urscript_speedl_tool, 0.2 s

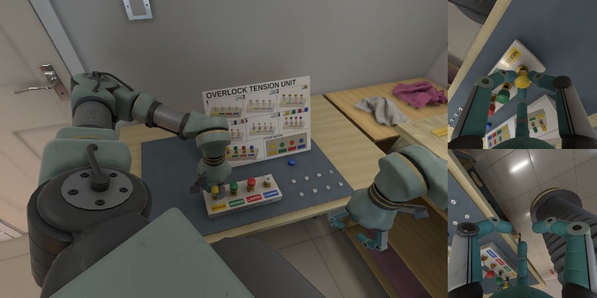R 321 526 219, 0 100 0, -64 0 -76, 36, tips 0 -26 132, 23 13 133, -23 13 133. L -27 570 361, 0 100 -1, -100 0 4, 23, tips 0 19 147, 17 -9 147, -17 -10 146. Base. Head 47 46. Camera 663, 0 73 69, 100 0 0

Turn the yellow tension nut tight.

speedl(in_tool([0.000, 0.000, 0.000, 0.00, 0.00, 0.00]), a=5) # right
rq_move(190) # right
set_thumb([0.000, 0.000, 0.000]) # right
set_index([0.000, 0.000, 0.000]) # right
set_middle([0.000, 0.000, 0.000]) # right
speedl(in_tool([0.000, 0.000, 0.000, -0.01, -0.04, 1.36]), a=5) # left
rq_move(246) # left
set_thumb([0.000, -0.075, -0.043]) # left
set_index([-0.086, 0.046, -0.069]) # left
set_middle([0.086, 0.050, -0.068]) # left
set_base([0.000, 0.000, 0.00])
set_head([0.00, 0.00])
